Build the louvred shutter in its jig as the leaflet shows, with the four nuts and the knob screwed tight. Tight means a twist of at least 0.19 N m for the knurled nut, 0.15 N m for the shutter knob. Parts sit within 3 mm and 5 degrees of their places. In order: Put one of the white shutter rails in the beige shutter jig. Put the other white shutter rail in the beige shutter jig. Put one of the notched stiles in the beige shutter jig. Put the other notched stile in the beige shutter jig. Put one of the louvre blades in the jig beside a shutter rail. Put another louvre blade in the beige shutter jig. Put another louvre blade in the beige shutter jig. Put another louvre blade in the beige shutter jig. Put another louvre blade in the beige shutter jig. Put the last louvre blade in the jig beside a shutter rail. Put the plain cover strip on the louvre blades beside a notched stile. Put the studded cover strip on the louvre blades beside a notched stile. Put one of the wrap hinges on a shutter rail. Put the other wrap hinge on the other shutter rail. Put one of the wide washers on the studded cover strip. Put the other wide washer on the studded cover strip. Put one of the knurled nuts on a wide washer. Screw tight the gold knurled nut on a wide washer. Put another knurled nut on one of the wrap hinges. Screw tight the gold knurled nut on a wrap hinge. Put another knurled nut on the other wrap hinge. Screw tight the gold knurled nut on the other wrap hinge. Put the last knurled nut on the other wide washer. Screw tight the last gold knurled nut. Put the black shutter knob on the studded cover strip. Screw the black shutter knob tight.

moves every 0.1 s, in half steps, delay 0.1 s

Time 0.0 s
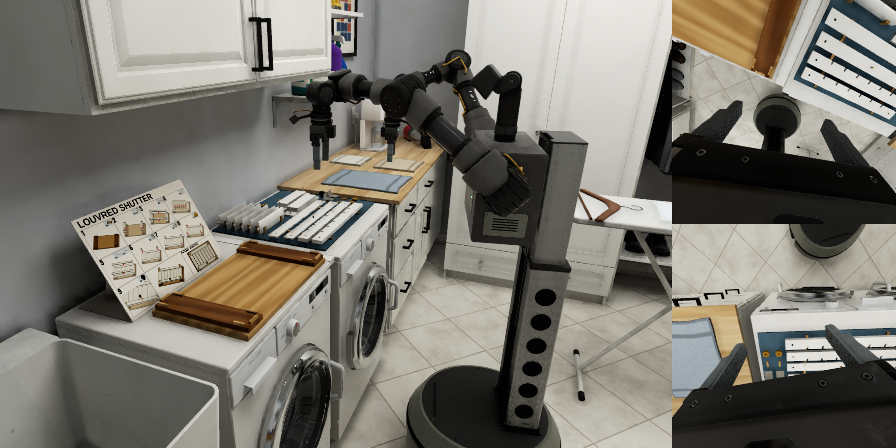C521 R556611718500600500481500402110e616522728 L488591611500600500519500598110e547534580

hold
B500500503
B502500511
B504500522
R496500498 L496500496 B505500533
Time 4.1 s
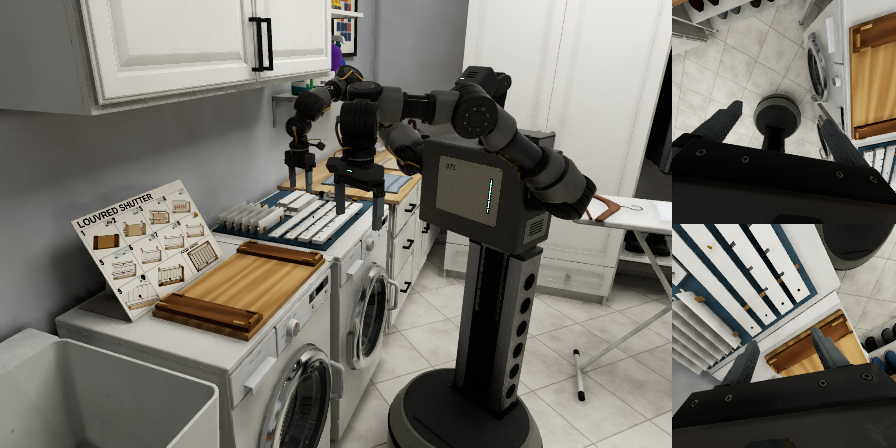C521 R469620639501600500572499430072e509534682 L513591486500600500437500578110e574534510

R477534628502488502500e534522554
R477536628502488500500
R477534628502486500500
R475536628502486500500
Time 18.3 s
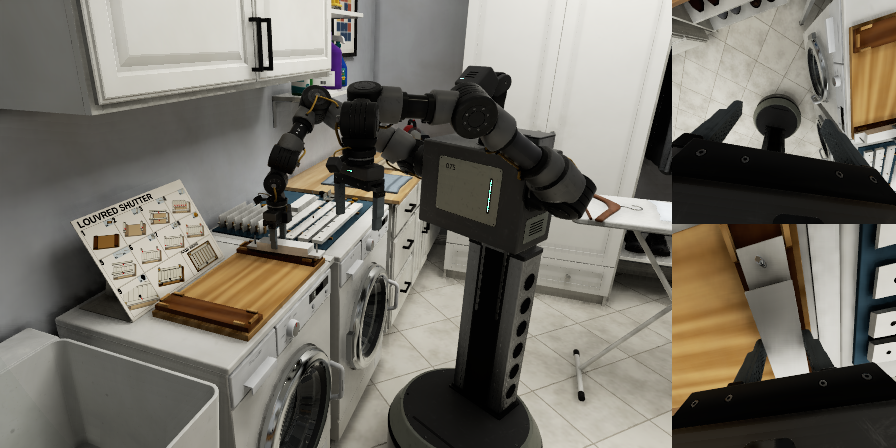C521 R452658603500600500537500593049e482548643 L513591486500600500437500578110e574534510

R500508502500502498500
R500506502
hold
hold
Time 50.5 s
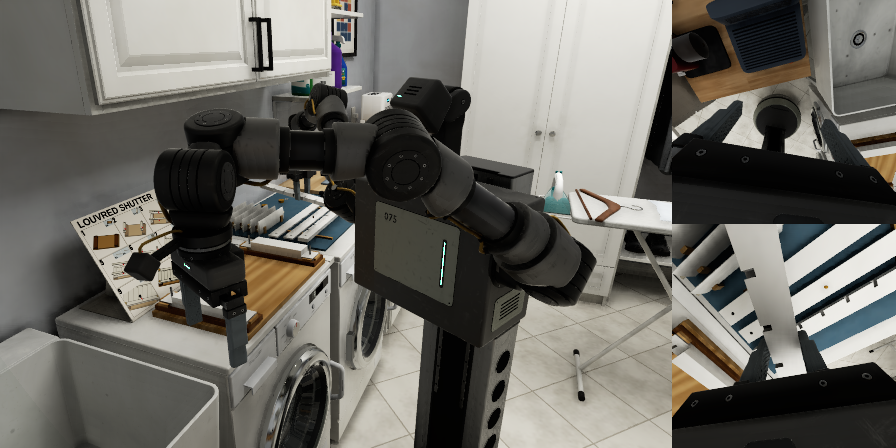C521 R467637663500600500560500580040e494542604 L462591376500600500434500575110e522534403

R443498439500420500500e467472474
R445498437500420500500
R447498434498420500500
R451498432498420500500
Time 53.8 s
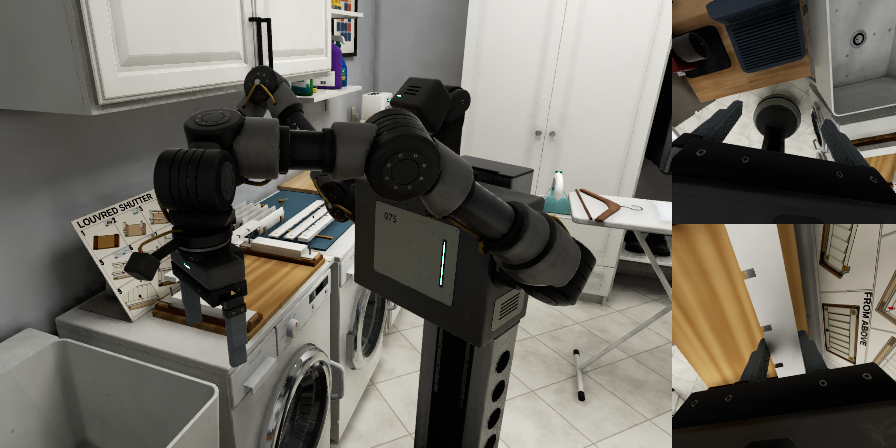C521 R410648570501600500407501537040e453530571 L462591376500600500434500575110e522534403

R494516495
hold
R500498500
hold
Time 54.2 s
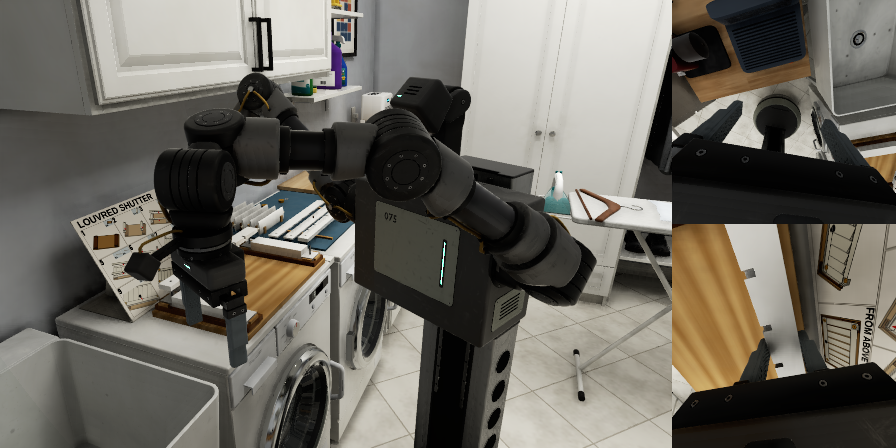C521 R408652569500600500407500537040e450533572 L462591376500600500434500575110e522534403

hold
R500502498
R500506498500502500500
R500508498
R500508500
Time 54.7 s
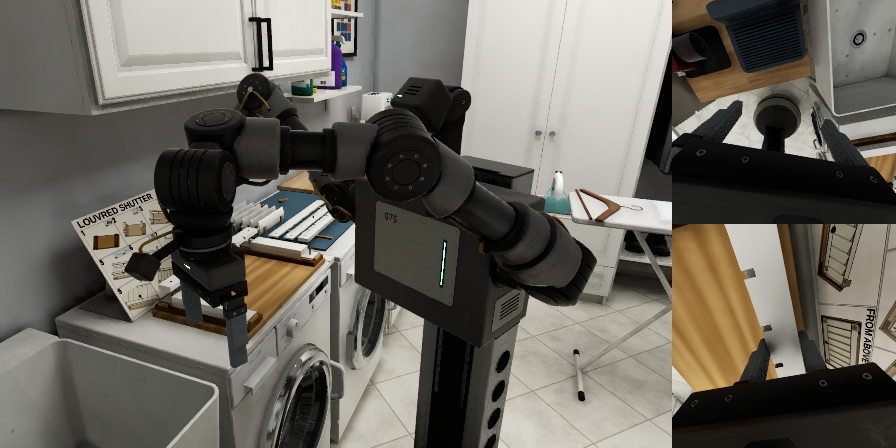C521 R408653568500600500407500537040e450534572 L462591376500600500434500575110e522534403

R500508500
R500510500
hold
hold
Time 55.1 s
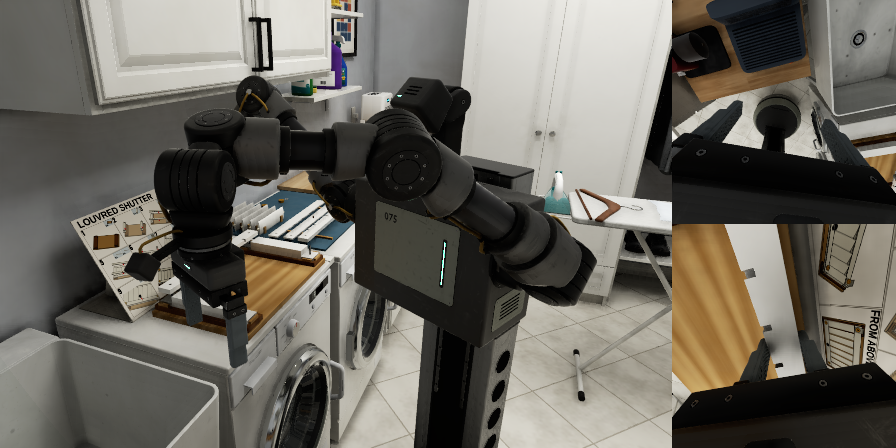C521 R408655568500600500407500537040e448535572 L462591376500600500434500575110e522534403

hold
R500500500
R498504500
R498510500
R500516500
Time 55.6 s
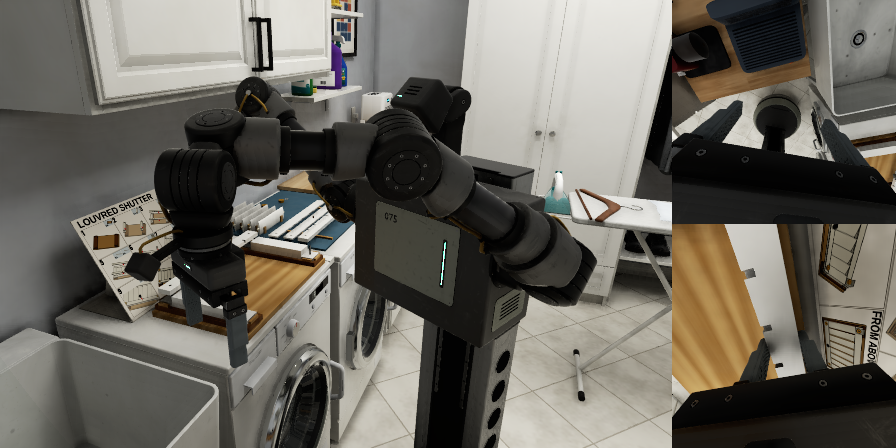C521 R407655568500600500407500537040e448536572 L462591376500600500434500575110e522534403

R500520500
R500518500
R500516500
R500512500
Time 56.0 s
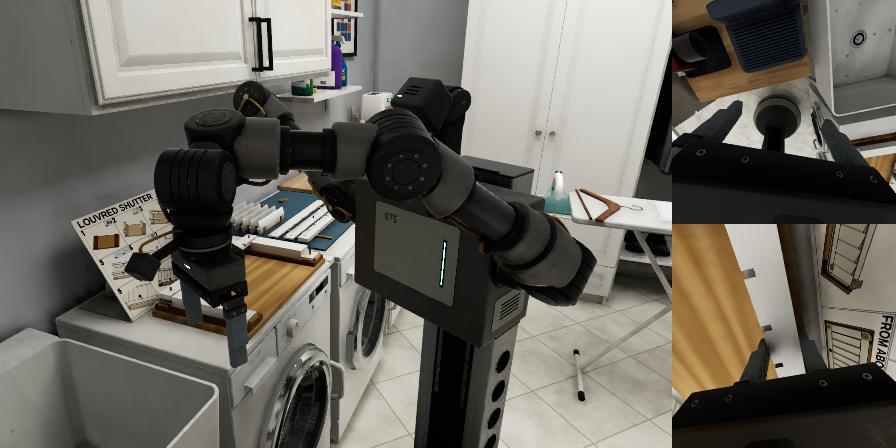C521 R407659568500600500407500537040e446539573 L462591376500600500434500575110e522534403

R500508500
hold
hold
R500500500500500500514
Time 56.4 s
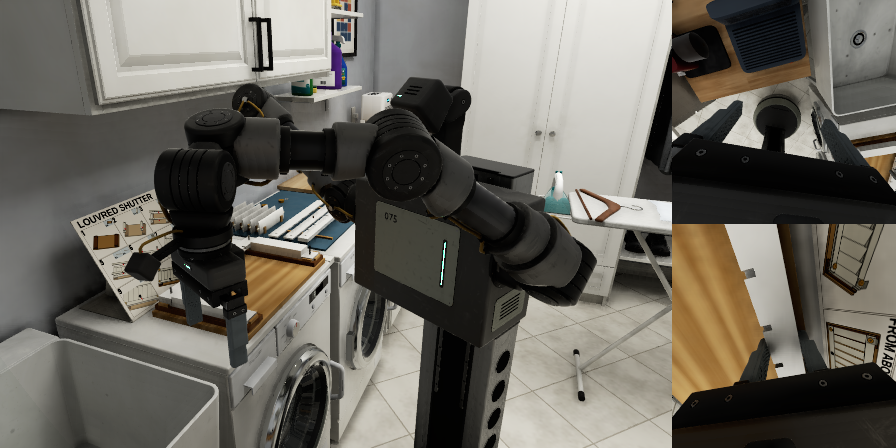C521 R407661568500600500407500537040e445540574 L462591376500600500434500575110e522534403

R500500500500500500508
hold
hold
hold
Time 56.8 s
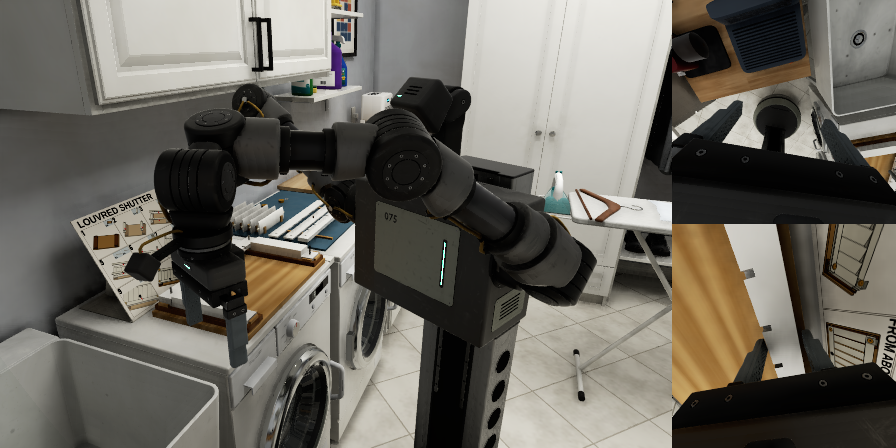C521 R407661568500600500407500537048e445540574 L462591376500600500434500575110e522534403

hold
R502488500
R502468500
R504452504500504500500
R509450513500512500500
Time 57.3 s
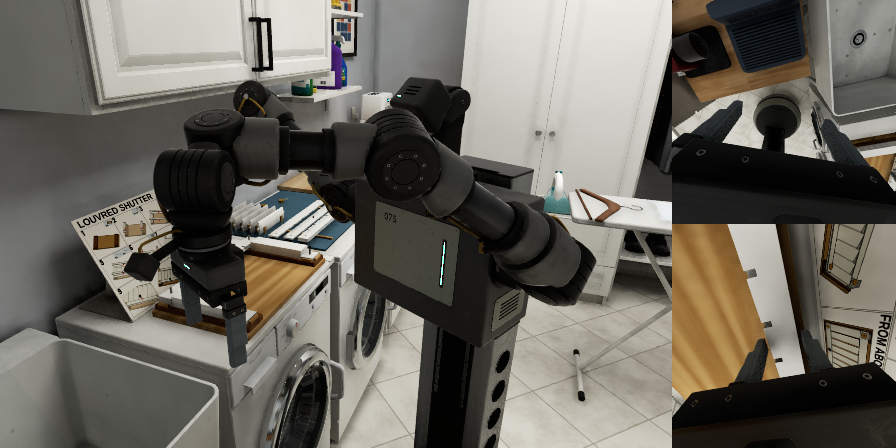C521 R407657569500600500407500538048e447538573 L462591376500600500434500575110e522534403

R517456530500526500500
R527466547500544500500
R538476573500558500500
R550486594500564500500
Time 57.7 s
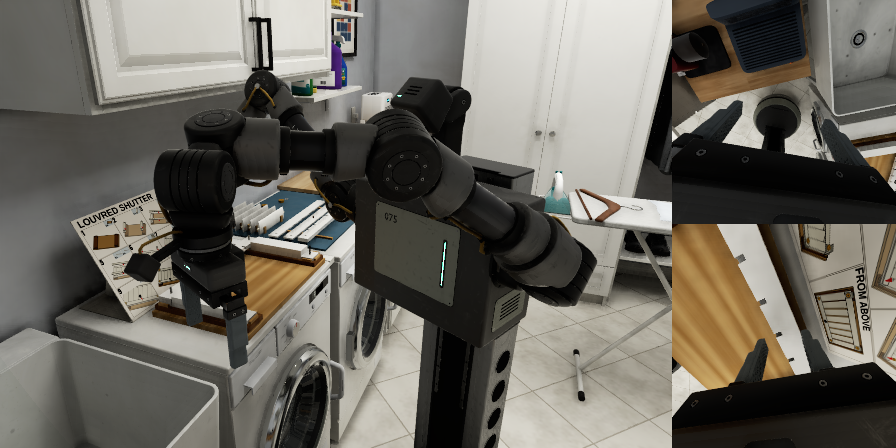C521 R411649576500600500418500558048e454532575 L462591375500600500434500575110e522534403

R558492607500568500503
R560496612500574500500
R562498612500578500500
R560500610500578500500
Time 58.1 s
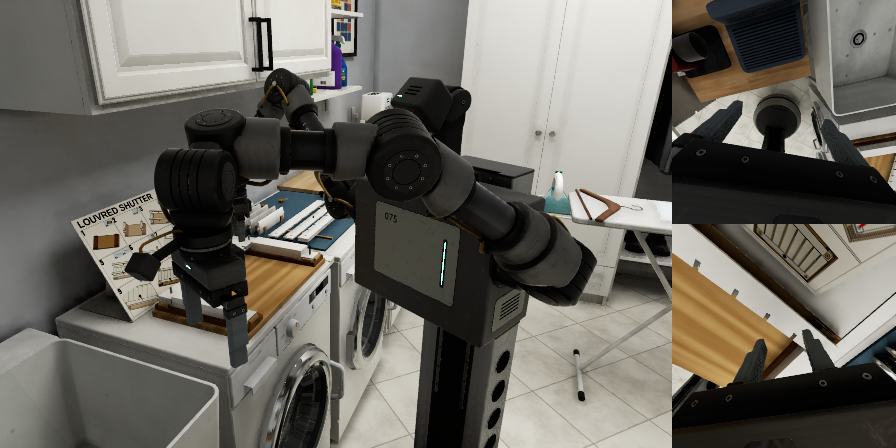C521 R423647597499600500456500590051e466531585 L462591376500600500434500575110e522534403

R560500612500580498500
R560500612500578498500
R560498612502578500500
R562498610502578500500
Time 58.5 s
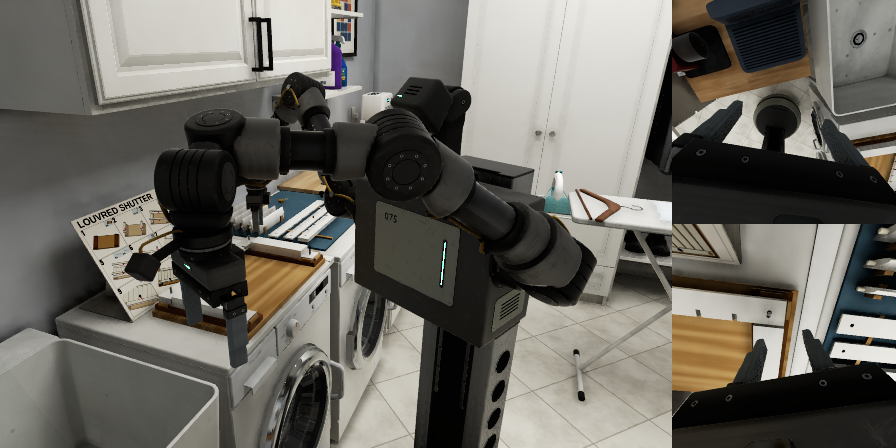C521 R435648620500600499511501599051e477534594 L462591376500600500434500575110e522534403

R564498610502580500500
R566500608500578498500
R569500605500578498500
R571500601502578500500
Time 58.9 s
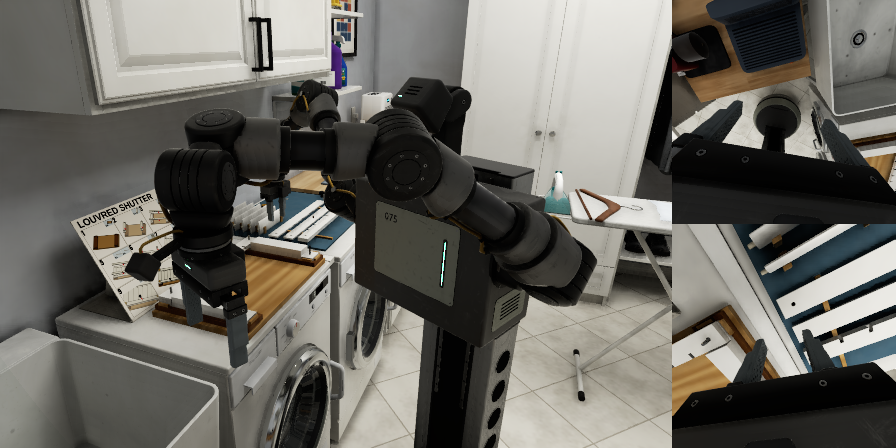C521 R449647642500600499562501578051e486540601 L462591376500600500434500575110e522534403

R577498597502578500500
R584498592502578500500
R590498589500576500500
R595500587500572500500
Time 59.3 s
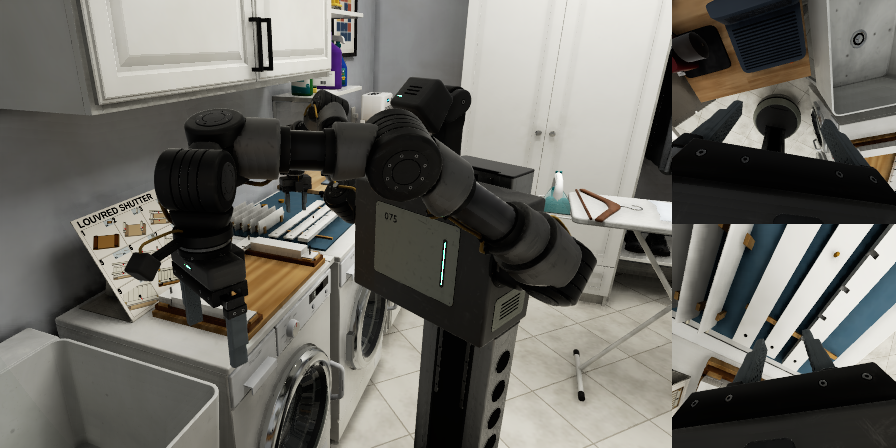C521 R465647662499600500594501533051e494548608 L462591376500600500434500575110e522534403

R593504583500566498500
R588508575502562498500
R572512561502556498500
R553516544500552498500
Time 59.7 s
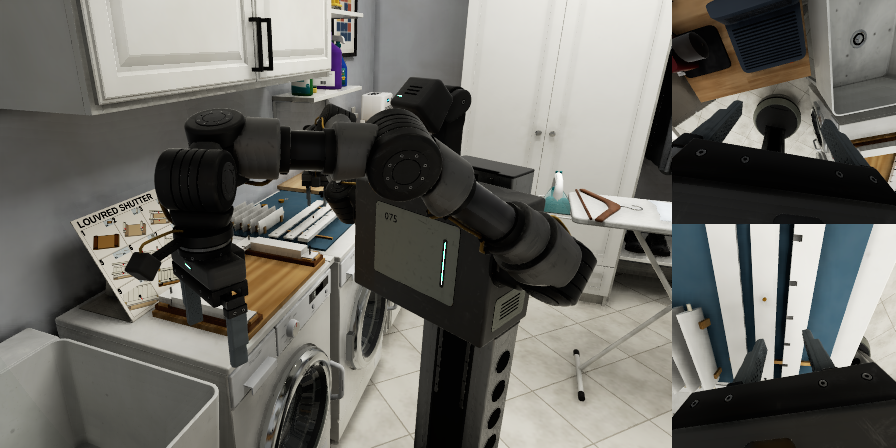C521 R484649678499600500599501486051e500558613 L462591376500600500434500575110e522534403

R535520528500540500500
R520526518502522500500
R513522512502508498500
R504512504500502498500
